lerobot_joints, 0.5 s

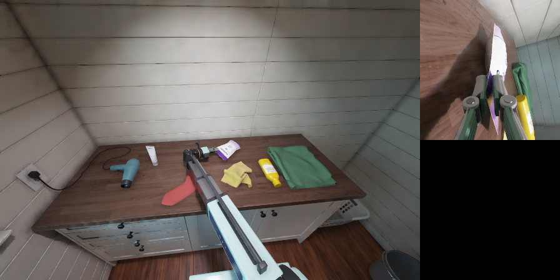R joints -19 80 123 144 -78 -82 -153, 820 33 43, 41 -88 -22, -20 -33 92, 7. Torso joints 640. Base. Head -6 37. Camera 41 161 734, 79 -8 -60, -10 -99 0
{"j1.pos": -19.1, "j2.pos": 80.0, "j3.pos": 123.5, "j4.pos": 143.6, "j5.pos": -78.3, "j6.pos": -82.1, "j7.pos": -152.6, "grip.pos": 7, "t1.pos": 639.8, "forward.pos": 0.0, "left.pos": 0.0, "turn_left.pos": 0.0, "pan.pos": -5.8, "tilt.pos": 37.1}

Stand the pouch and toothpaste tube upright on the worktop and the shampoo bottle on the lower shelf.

{"j1.pos": -18.9, "j2.pos": 82.0, "j3.pos": 121.6, "j4.pos": 141.6, "j5.pos": -76.7, "j6.pos": -82.1, "j7.pos": -154.7, "grip.pos": 0, "t1.pos": 639.8, "forward.pos": 0.0, "left.pos": 0.0, "turn_left.pos": 0.0, "pan.pos": -6.0, "tilt.pos": 37.1}
